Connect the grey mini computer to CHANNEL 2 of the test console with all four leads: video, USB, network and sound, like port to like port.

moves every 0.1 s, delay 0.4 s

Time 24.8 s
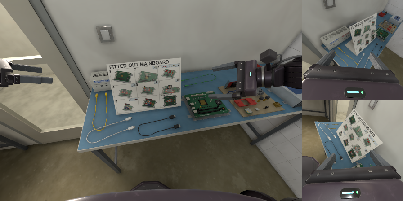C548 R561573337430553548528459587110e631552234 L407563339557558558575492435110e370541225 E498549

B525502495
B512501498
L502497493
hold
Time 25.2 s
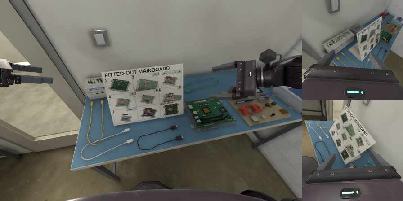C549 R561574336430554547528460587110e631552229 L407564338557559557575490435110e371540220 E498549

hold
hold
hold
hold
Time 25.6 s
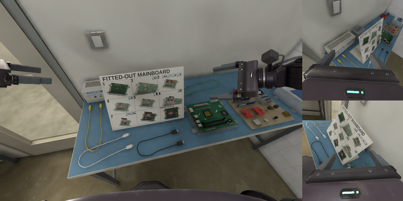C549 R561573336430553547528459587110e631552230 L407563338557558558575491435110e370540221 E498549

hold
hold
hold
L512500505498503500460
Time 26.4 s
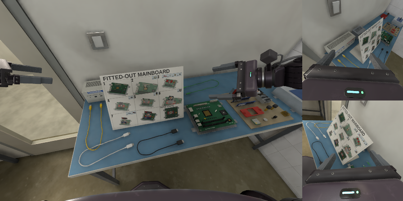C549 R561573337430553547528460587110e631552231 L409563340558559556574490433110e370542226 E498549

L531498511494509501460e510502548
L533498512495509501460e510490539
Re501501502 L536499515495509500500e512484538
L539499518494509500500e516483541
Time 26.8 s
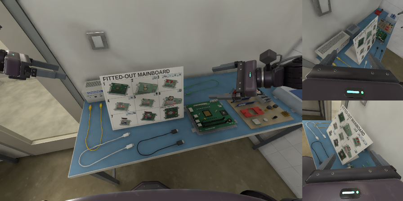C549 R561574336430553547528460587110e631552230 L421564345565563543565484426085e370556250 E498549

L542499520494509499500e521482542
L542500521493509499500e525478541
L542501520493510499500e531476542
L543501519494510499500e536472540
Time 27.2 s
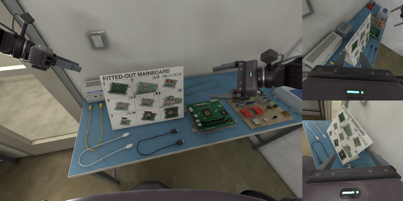C549 R561574336430553547528460587110e631553230 L437564352569567528554477419045e376550267 E498549

L543504519493511499500e542470537
L542507519493511499500e554467538
L541511519493511499500e565469536
L537514517493511499500e570475531
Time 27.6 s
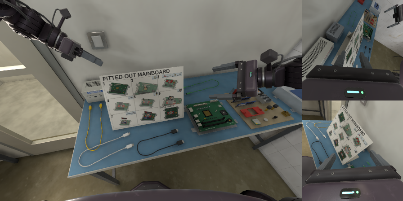C549 R561574336430553547528460587110e631552230 L456565361573568509541467415045e389540284 E498549

L533515515494510499500e567487525
L530518511495509499500e556505521
L528522507495508499500e545518517
L519520502496504499500e526518511
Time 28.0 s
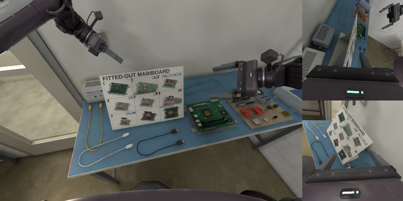C549 R561574336430553547528460587110e630552230 L474569369574567488525457414045e416526298 E498549

L510515497499501499500
L503508496
hold
hold
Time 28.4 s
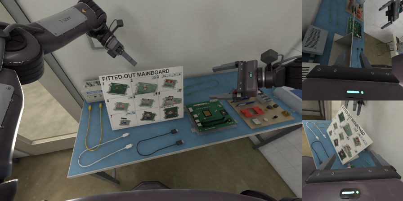C549 R561574336430553547528460587110e630552229 L486577373572565475515450415045e434529304 E498549

hold
hold
hold
L498499497
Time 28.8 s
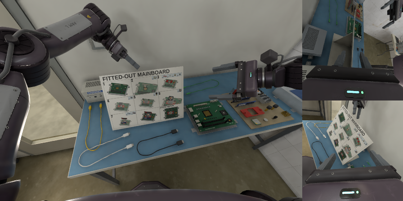C549 R561574336430553547528460587110e630552230 L487579373572565475515451414045e434531305 E498549

L498499496
hold
hold
hold
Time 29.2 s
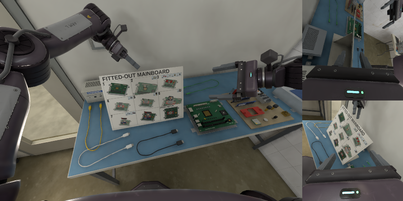C549 R561574336430553547528460587110e630552229 L487579373572565475515451414045e433530305 E498549

L506507496
L513514494
L514515493
L513513494
L510510494
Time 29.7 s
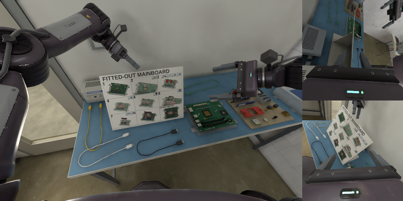C549 R561574336430553547528460587110e630552230 L488580372572565475515451414045e433531305 E498549

L508507494
L504503496
hold
hold
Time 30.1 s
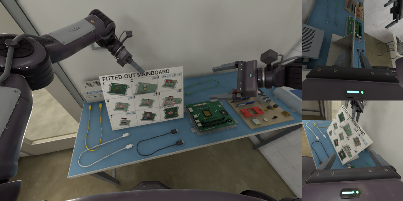C549 R561574336430553547528460587110e630552229 L494586370572565475515451414045e432535306 E498549

L499500498500500500460
L499500498500500500460
L499499497500500500460
L499499497
L499499498500500500461
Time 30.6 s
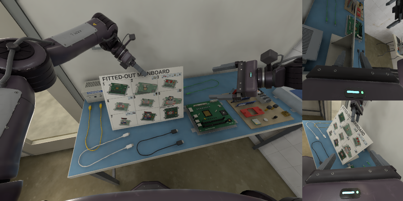C549 R561574336430553547528460587110e630552230 L496588370572565475515451414045e432535306 E498549

hold
hold
hold
hold
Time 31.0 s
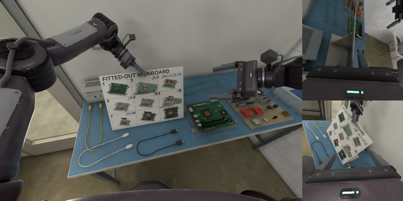C549 R561574336430553547528460587110e630552230 L496588369572565475515450414018e432535306 E498549

hold
hold
hold
L501491492
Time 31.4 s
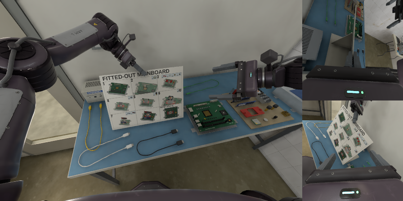C549 R561574336430553547528460587110e630552230 L496588370572565475515450415003e433535306 E498549

L502481485
L503470478
L502464473e475488490
L498464472499499499500e471488487
L491467472499497499500e467494485
L480474475500489499500e451510479
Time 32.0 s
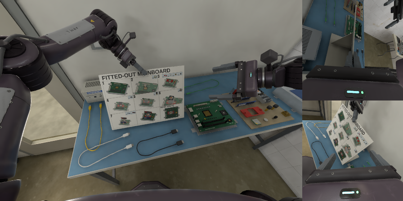C549 R561574336430553547528460587110e630552229 L497583366572565476515451414003e426532304 E498549

L469479479501480499500
L458483481502475499500
L452486481501475500500
L452488482501475500500
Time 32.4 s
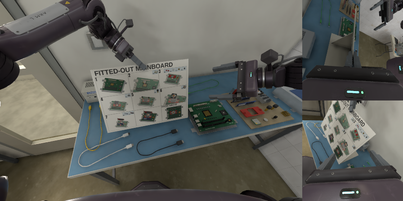C549 R561574336430553547528460587110e630552230 L495568355573566479519451415003e407531296 E498549

L454489483502475500500
L454490484502475500500
L453490485501476500500
L451491486501476500500
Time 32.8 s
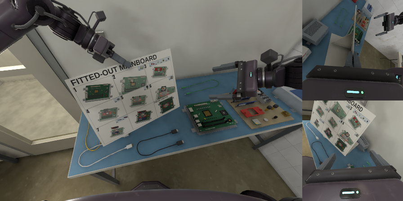C549 R561574336430553547528460587110e631552230 L477562348575566510551454427003e383541277 E498549

L449493487502476500500
L448494487502478500500
L448494486501482501500
L448495487501485501500
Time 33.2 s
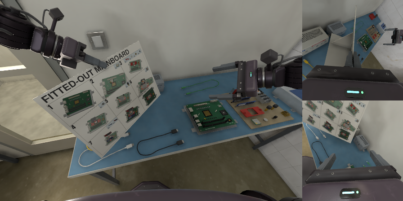C549 R561574336430553547528460587110e631552230 L455558342564565540575457450003e372546256 E498549

L447496488501487501500
L446498489501488501500
L447498489501489501500
L447499490501489501500
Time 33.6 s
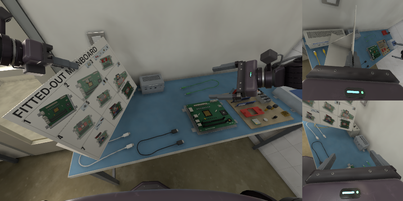C549 R561574336430553547528460587110e631552231 L432555338547565560588459475003e368549238 E498549

L447500490501489502500e502506482
L447500491501488502500e503504483
L446500491501488501500e504499480
L446500491502488501500e505494476
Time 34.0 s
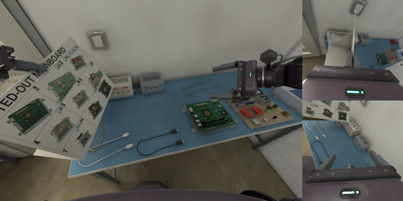C549 R561574336430553547528460587110e631552231 L408555334534565568592461491003e369552226 E498549

L446500490502488501500e506491477
L446500490501488501500e505491485
L449500491501489502500
L460499493501491501500
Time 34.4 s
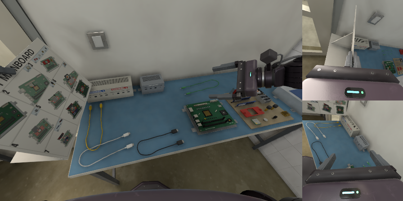C549 R561574336430553547528460587110e631552231 L384556331520564574593464507003e371552217 E498549

L475499495500494500500
L489499497500497500500
hold
hold
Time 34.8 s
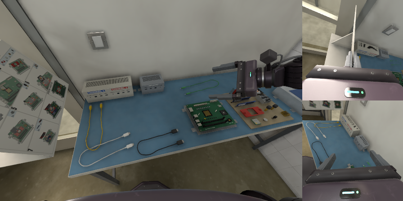C549 R561574337430553547528460587110e631552231 L361556328505563577591466522003e372549211 E498549

L502497499501500500500
hold
B500500501
L501499498 B500502508
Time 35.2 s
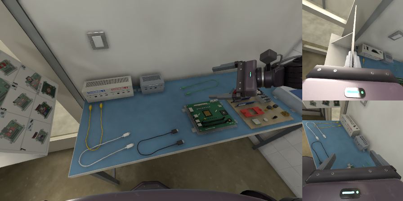C549 R561574337430553547528460587110e631552231 L356557327502563577590466526003e372549211 E498549

B500507523
B500511539
B500515551
B500518561
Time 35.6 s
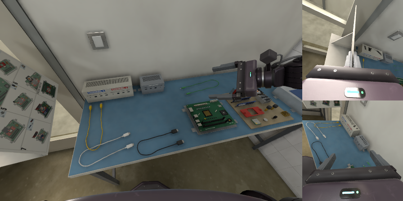C549 R561574336430553547528460587110e631552231 L356556327501563578590466526003e372549210 E498549

B500520567
B499519569
B499519566
B499517560
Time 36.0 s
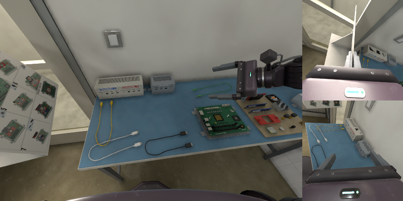C549 R561574336430553547528460587110e629552234 L356556327501563578590466526003e371549208 E498549

B500514550
B500510537
B500506521
hold
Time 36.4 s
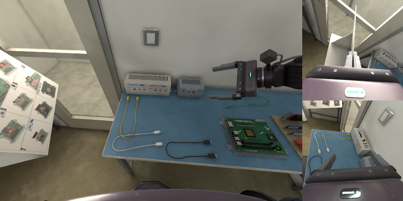C549 R561574336430553547528460587110e630552233 L356557327502563578590466526003e372549208 E498549

hold
hold
hold
hold
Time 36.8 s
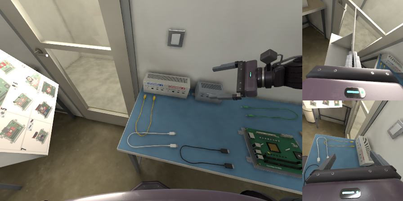C549 R561574337430553547528460587110e632552231 L357557327502563577590466526003e373549211 E498549

hold
hold
hold
E499500
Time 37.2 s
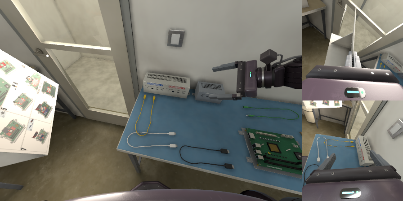C549 R561574336430553547528460587110e631552231 L356556327501563578590466526003e372549211 E498549

E486498
E459495
E431492
E418490
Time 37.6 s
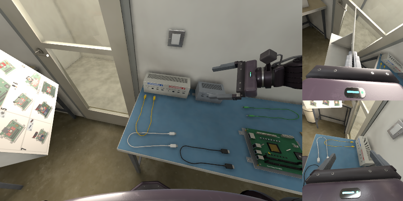C549 R561574337430553547528460587110e631552231 L356557327502563578590466526003e372549211 E498549

E427491
hold
hold
hold
